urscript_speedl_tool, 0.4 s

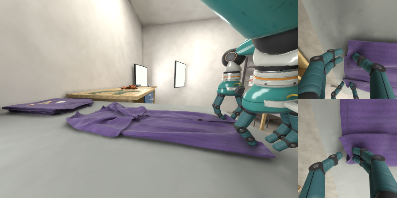R 336 144 405, 3 100 -1, -97 4 25, 23, tips 0 -21 146, 12 19 147, -12 20 147. L 277 141 218, 26 95 19, -93 19 32, 23, tips 0 21 146, 12 -19 147, -12 -19 147. Base. Head -28 10. Camera 168, 0 17 98, 100 0 0

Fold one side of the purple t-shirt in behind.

speedl(in_tool([0.001, -0.014, -0.002, 0.00, 0.00, 0.00]), a=5) # right
rq_move(180) # right
set_thumb([0.000, -0.014, 0.001]) # right
set_index([0.000, 0.013, 0.001]) # right
set_middle([0.000, 0.010, 0.000]) # right
speedl(in_tool([0.000, -0.013, -0.001, 0.00, 0.00, 0.00]), a=5) # left
rq_move(184) # left
set_thumb([0.000, 0.012, 0.000]) # left
set_index([0.000, -0.012, 0.000]) # left
set_middle([0.000, -0.012, 0.000]) # left
set_base([0.000, 0.000, 0.000])
set_head([0.00, 0.00])
